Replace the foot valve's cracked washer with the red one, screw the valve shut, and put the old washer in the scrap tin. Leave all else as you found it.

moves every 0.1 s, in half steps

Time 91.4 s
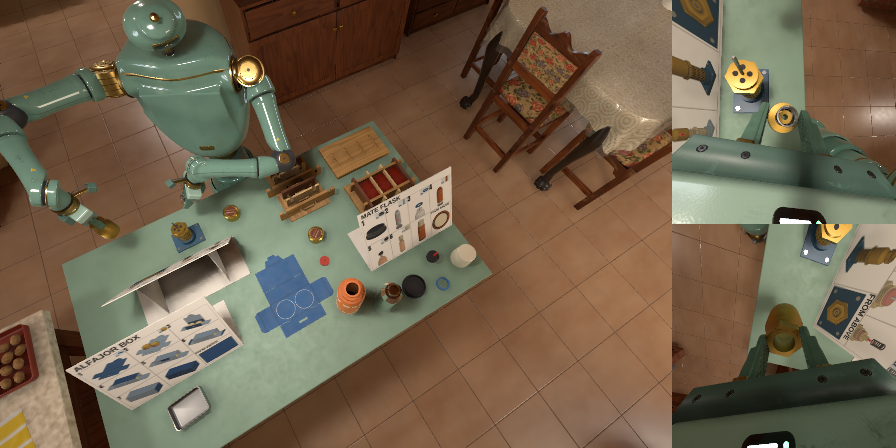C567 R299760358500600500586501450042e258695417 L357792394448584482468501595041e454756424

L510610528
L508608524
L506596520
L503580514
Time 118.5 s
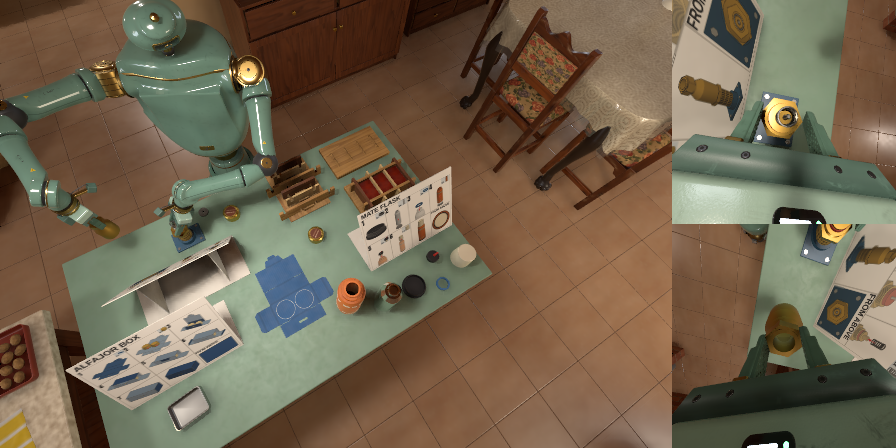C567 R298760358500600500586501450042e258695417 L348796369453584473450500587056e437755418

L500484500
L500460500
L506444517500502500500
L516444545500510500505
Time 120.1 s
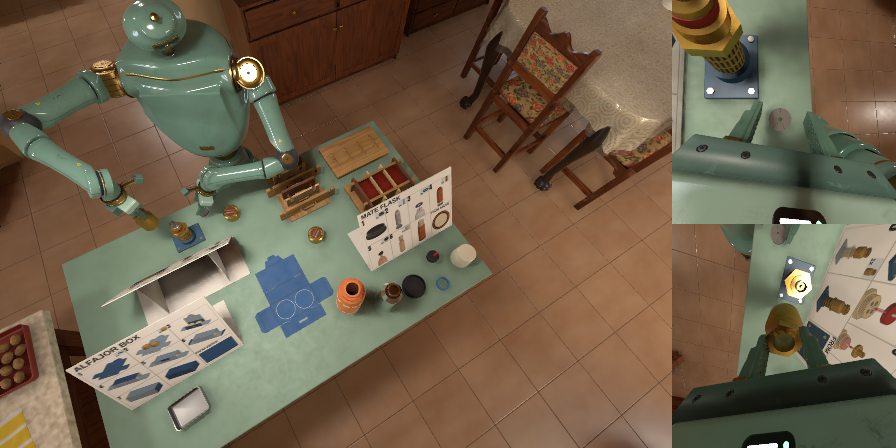C567 R334761368500600500586500450042e275694406 L358813399448584483469500595058e455765432

R579508521
R552520515
R526520507
R509512505
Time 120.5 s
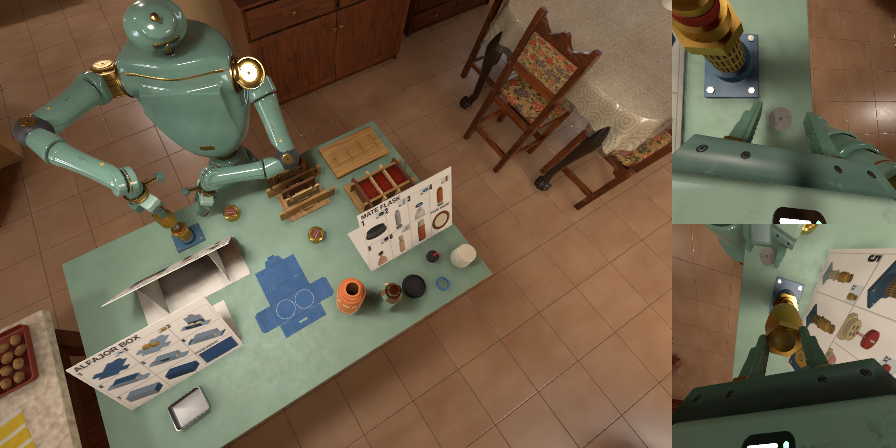C567 R346764371500600500586500450042e283696403 L359813399448584483469500595058e455765432

hold
hold
hold
R499516499 L499520501
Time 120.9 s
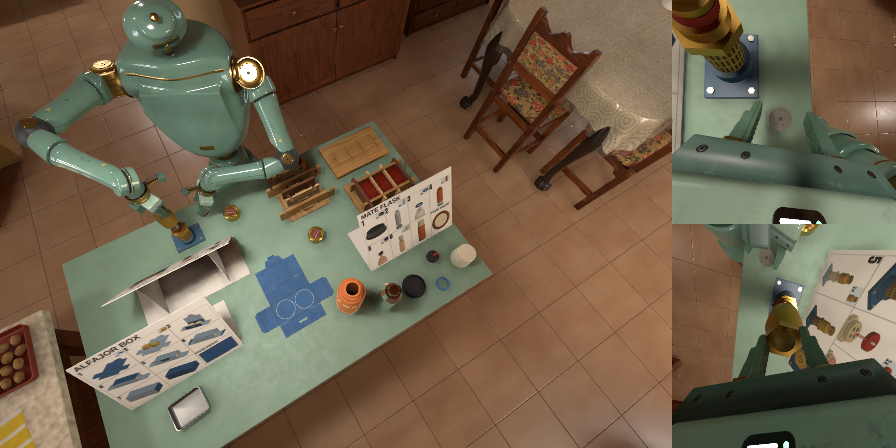C567 R347765371500600500586500450042e283696403 L359813399448584483469500595058e455765432

R499534499 L499542501
R500546500 L500552503
R501544501 L501546501
R500542503 L500536503
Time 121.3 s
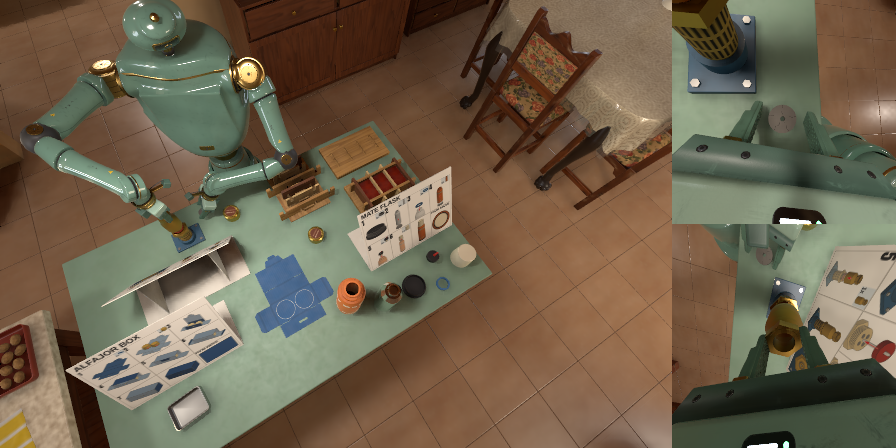C567 R347776371500600500586500450042e284701401 L358824399448584483469500595058e453768435

R499536501 L500522503
R499528501 L500512503
R500520500 L500504500
R501516501
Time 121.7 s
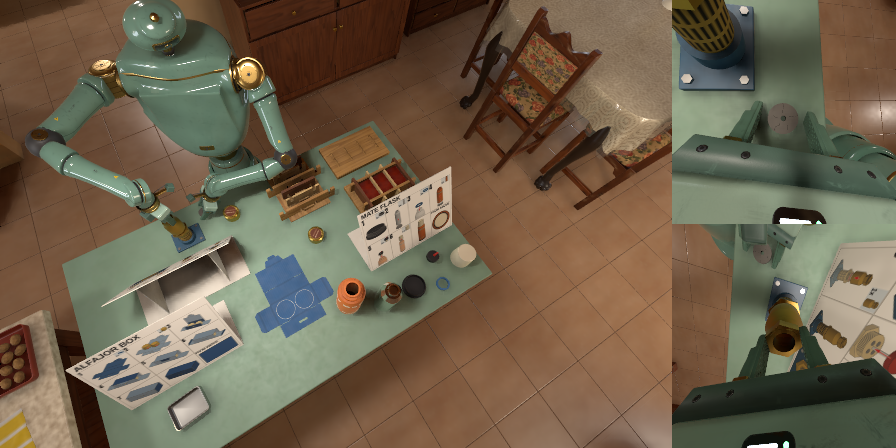C567 R347781371500600500586500450042e284705401 L358826399448584483469500595058e453770436

R501514501
hold
R497506500
hold
hold
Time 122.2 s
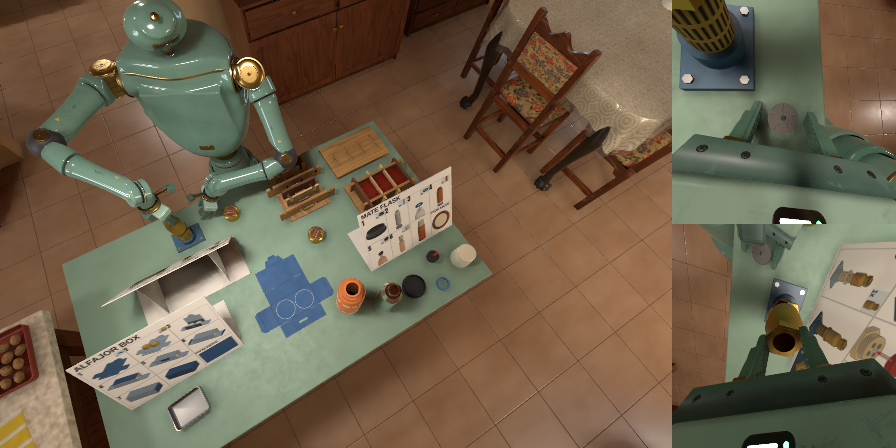C567 R347782371501600500586500450042e284706401 L359826399448584483469500595058e453770436

hold
hold
L499500499
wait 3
L500500500500500500477
hold
hold
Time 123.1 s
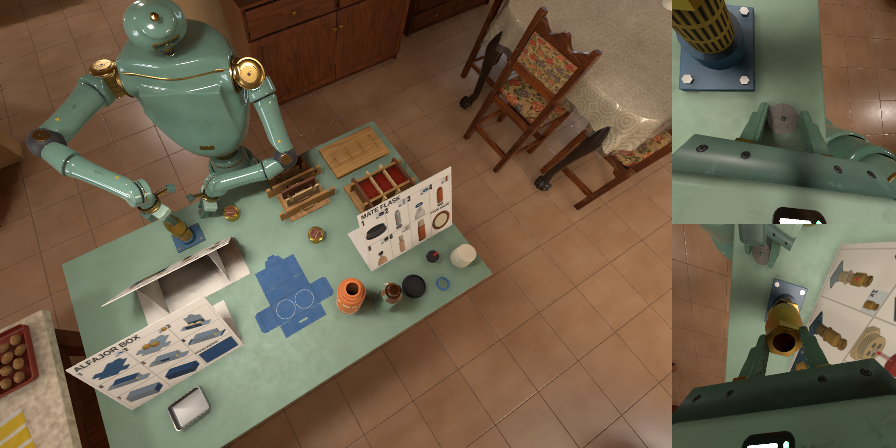C567 R347782371501600500586500450042e284706401 L358826399448584483469500595043e453770436

hold
L499490499
L500476500500500500494
L500466500
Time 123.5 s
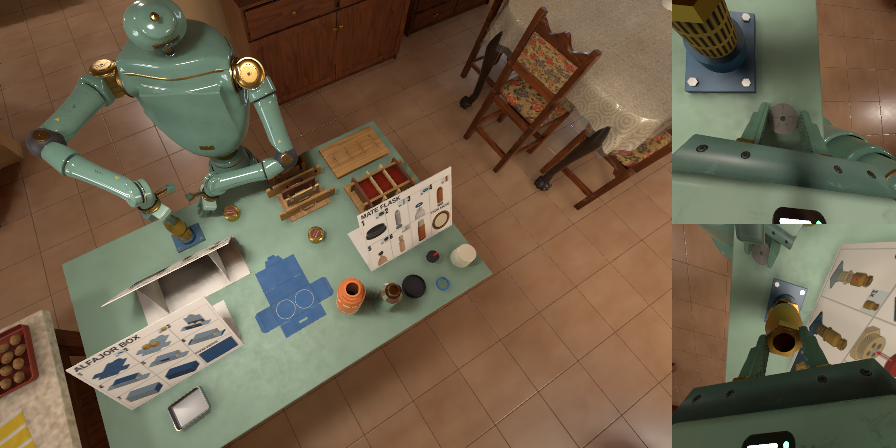C567 R347782371501600500587500450042e284706401 L358823399448584483469500595041e453769435

L500464500
L500474500
L500488500
hold
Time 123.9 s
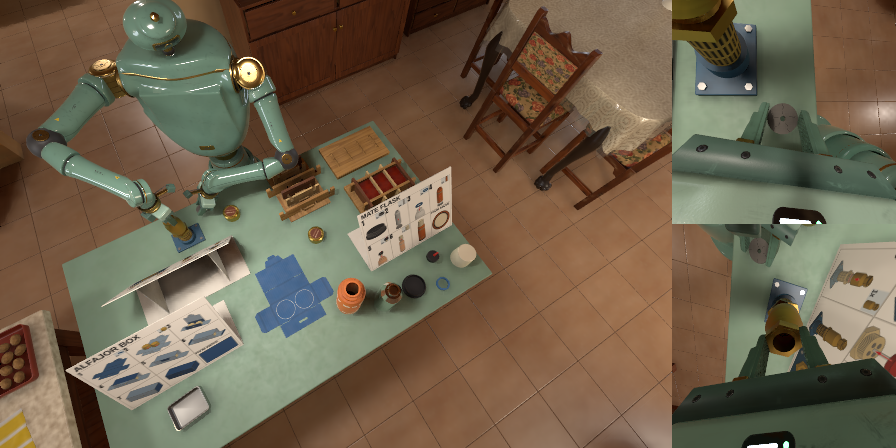C567 R347782371501600500587500450042e284706401 L358819399448584483469500595041e454767434

hold
R497506500499516501500 L500476500
R497506500499534501500 L506454500
R497506500500554503500 L532440497
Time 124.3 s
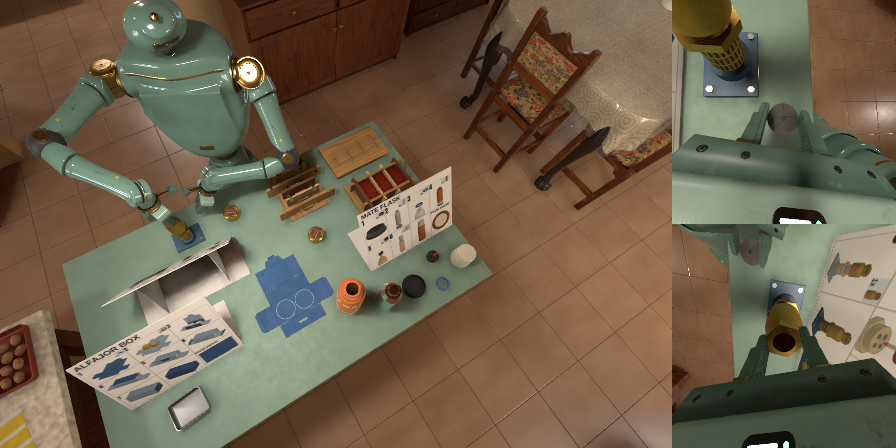C567 R347782371501600500578499437042e284706401 L359813399448584483469500595041e455765432

R497506500500572503500 L561436496
R497504500500592503500 L583440495
R497504500500604503500 L590448496
R497504500500610503500 L595450495501498499500
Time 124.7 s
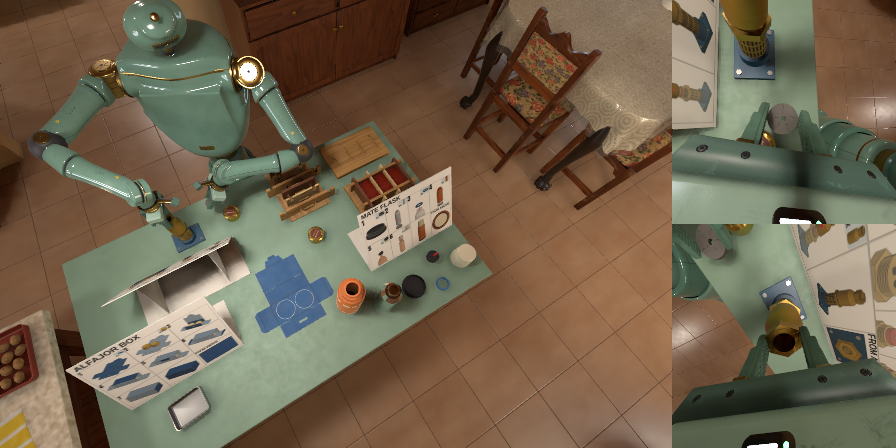C567 R347783371501600499522499402042e283709401 L376800399448584482468500595041e470757435

R497504500502614504500 L596448493501494499500
R497504500502614504500 L594444489501490499500
R496504502501614501500e493528502 L591442484503486497500
R496504502501614501500 L590440480503480494500
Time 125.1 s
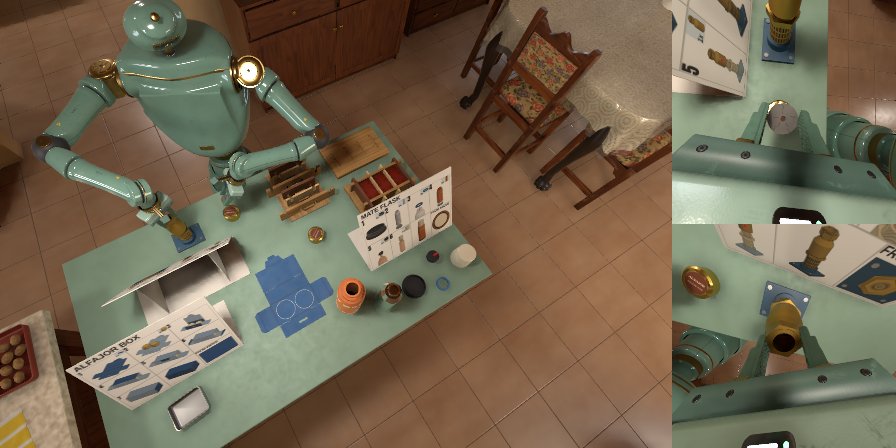C567 R347783371500600499444500417042e282713401 L396788397451584479460500592041e485746442

R496504502501614501500 L587438477503474494500
R497502503501614501500 L587436474503470494500
R497502503501614501500 L585434470503466497500
R497502503501614501500 L584430468501462499500
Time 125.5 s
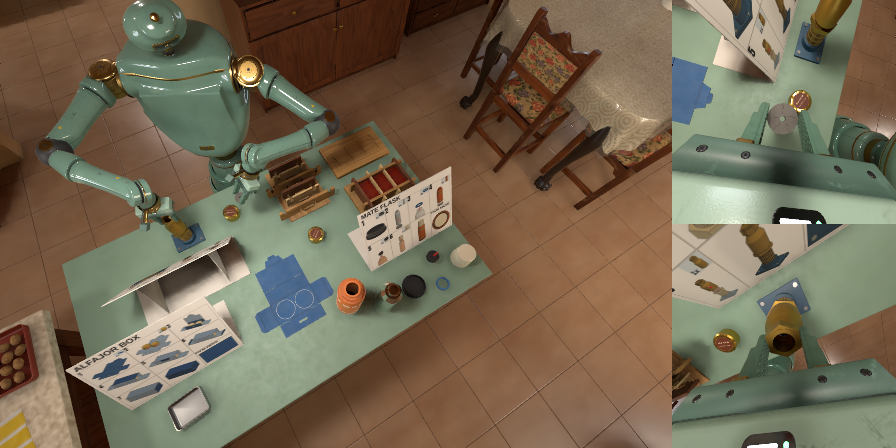C567 R347783371500600499401500484042e281717401 L414775392459586470440499580041e494735450

R497502503501614501500 L582430470500460497500
R497502503501612501500 L581430469499460499500
R499502501503612503500 L579430467497460500500
R499502501503612503500 L578432469497460500500
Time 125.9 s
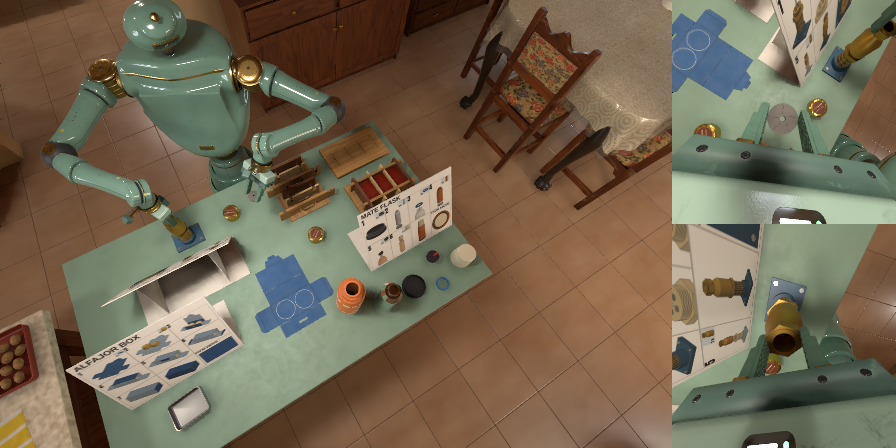C567 R347783371500600499421501561042e281722402 L431759386469585458420500560041e499727457

R499500501501612501500 L572436472497462500500
R499500501501612501500 L560448476496470502500
R499500501501612501500 L542464484497480503500
R499500501501612501500 L521482492499490501500
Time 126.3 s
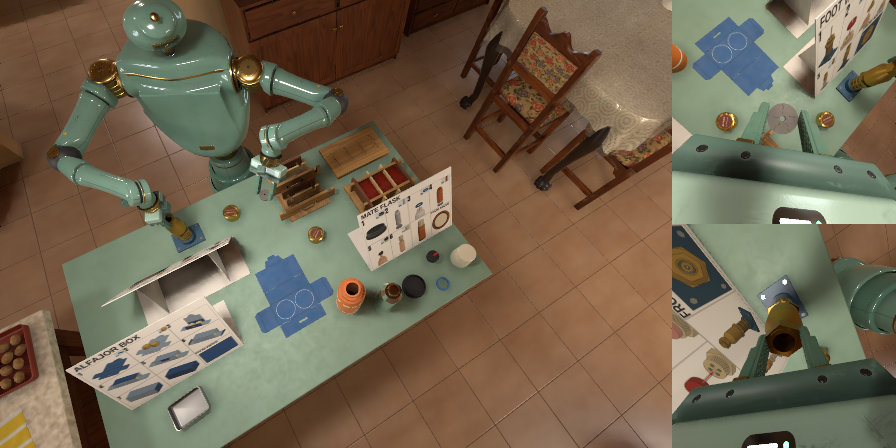C567 R347783371500600499490501600042e281727402 L442750382476584451410499543041e501722461

R499500501501612501500 L506492497
R499500501501608501500
R499500501501596501500
R499500501503560500500 L499500501
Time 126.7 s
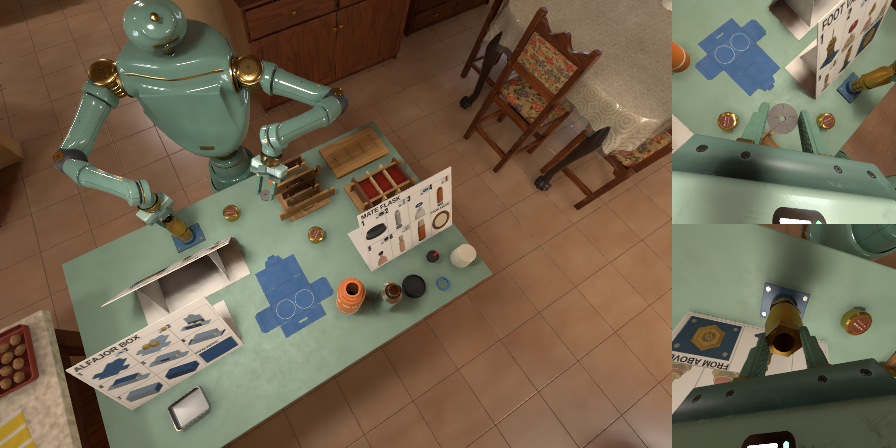C567 R347783371500600499554501584042e282732403 L442749381477584451409500542041e501722461

R499500501503524500500
hold
hold
R500500500501500499514
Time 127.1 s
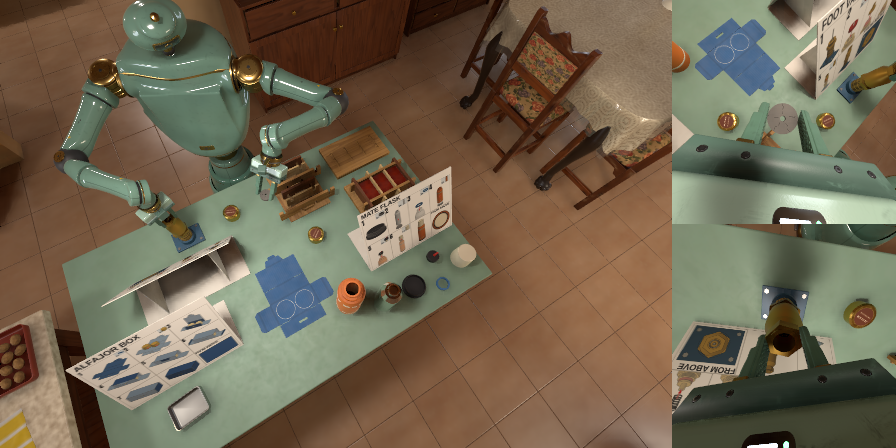C567 R347783371500600499563501578043e282733403 L442749381477584451410500543041e501722461

R499498501501494499500
R499498501501458499500
R500498500500420500500
R500500500500394500500
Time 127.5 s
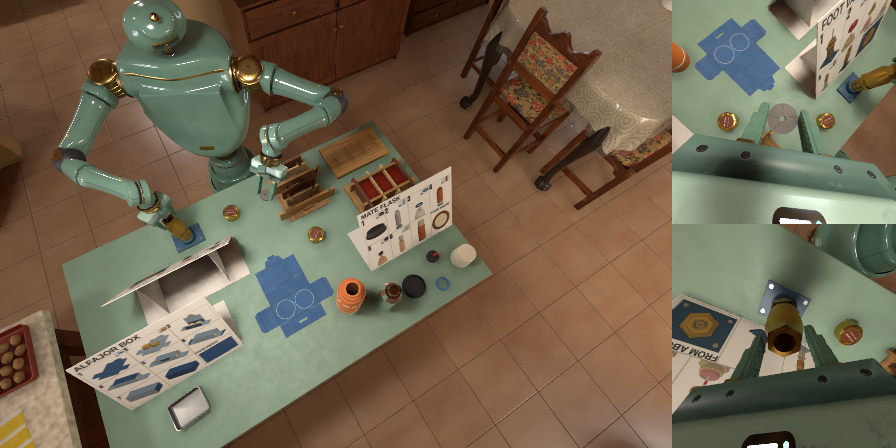C567 R347783371500600500538500593056e282731403 L442749381477584451410500543041e501722461

R499500501500382500500
R499498501501376499500
R500498503501378499500
R500498500500378497500
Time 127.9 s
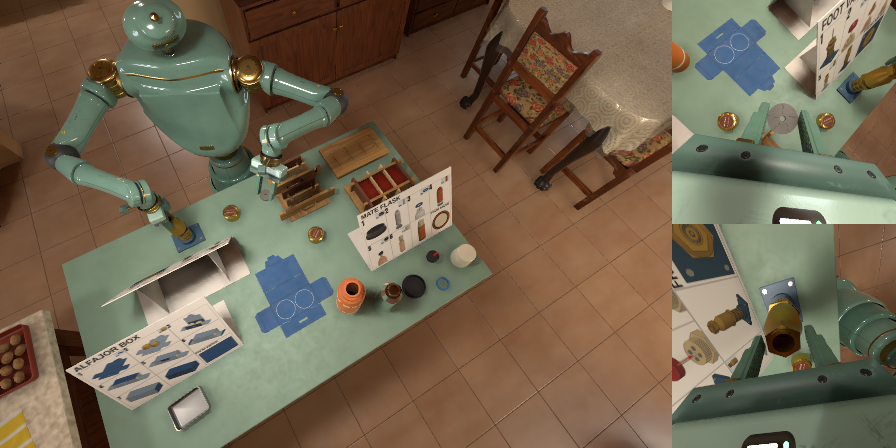C567 R347783371500600500444500583056e281725402 L442749381477584451410500543041e501722461

R500498500499378499500
R500498500499376499500
R500500503501376499500
R499500501501376499500
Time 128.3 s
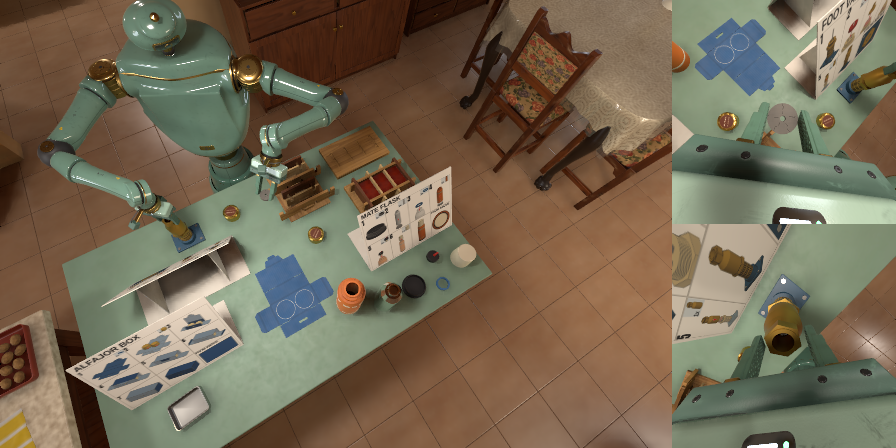C567 R347783371500600500400500508056e281719401 L442749381477584451410500543041e501722461

R500498500500378497500
R500498500499378499500
R500498500499376499500
R500498500501376499500
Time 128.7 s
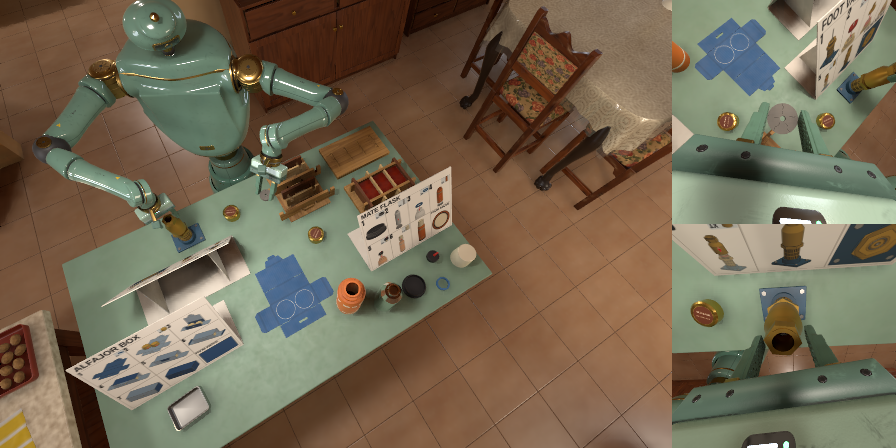C567 R347783371500600500432500427056e282714401 L442749381477584451410500543041e501722461

R500500503501378499500
R500500503501378499500
R500498503500376497500
R500498500499376499500
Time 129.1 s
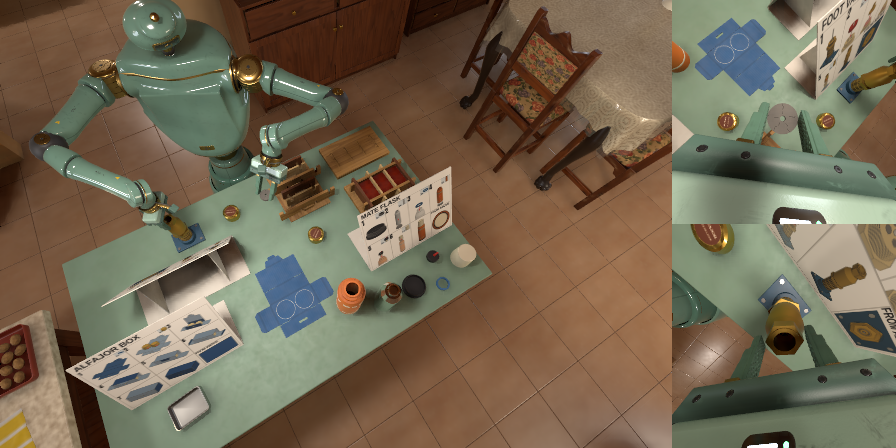C567 R347783371500600500514500401056e283710401 L442749381477584451410500543041e501722461

R499500499500376500500
R500500500501376499500
R500498500501380499500
R499498501501394499500
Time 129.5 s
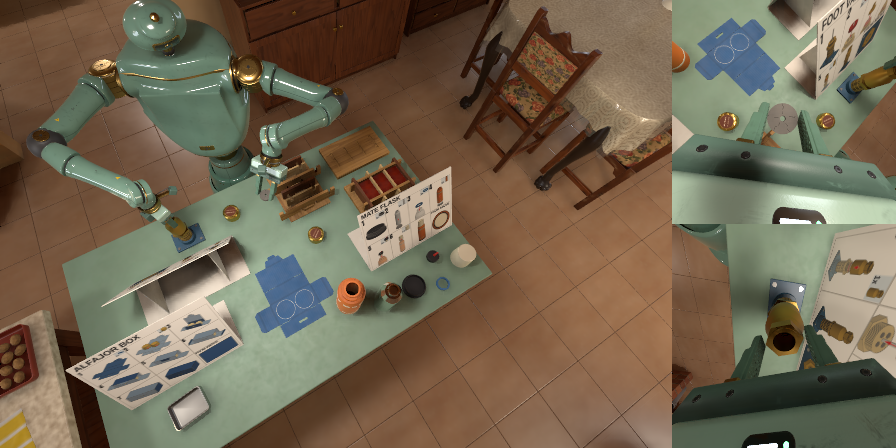C567 R347783371500600500585500447056e284706400 L442749381477584451410500543041e501722461

R500498503500412500500
R500500500499440499500
R500500500500464500460
R499500501500484500460
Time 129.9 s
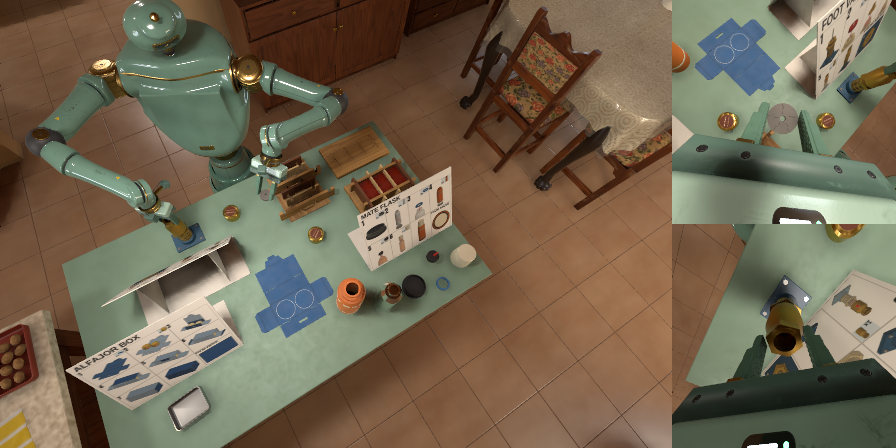C567 R347783371500600500599500484042e285704401 L442749381477584451410500543041e501722461

R500498503500494500460
R499498501500500500490
R497498503500508500490
R499498501500544500490
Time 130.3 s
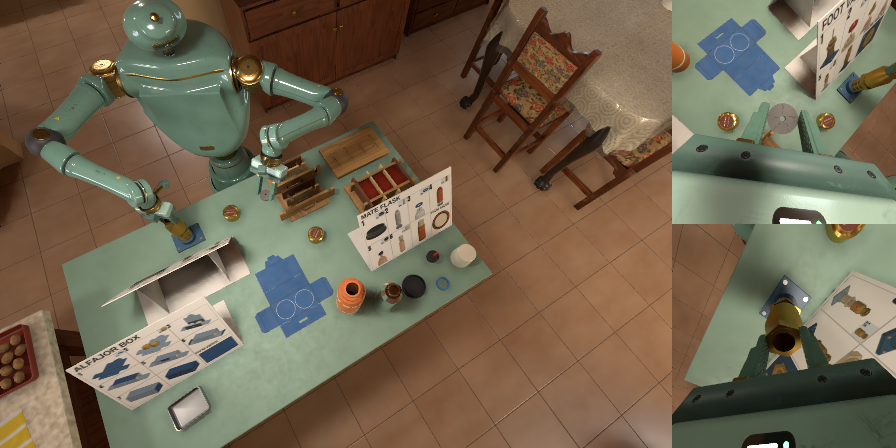C567 R347783371500600499598500480042e285704400 L442750381477584451410500543041e501722461

R499500501501584501500
R499500501501610501500
R497500503501618501500e492522500
R499500501501622501500
